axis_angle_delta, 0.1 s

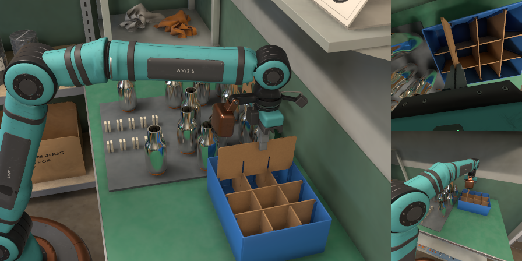R 792 -201 196, -1 0 -100, 1 -100 0, 2. Base. Camera 389 -1082 937, 20 78 -59, 97 -25 0

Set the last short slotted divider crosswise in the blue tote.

position: -0.1 0.0 -0.7; rotation: 0.32 -0.95 -0.01 0.4; gripper: 0.0
base: 0.0 0.0 0.0
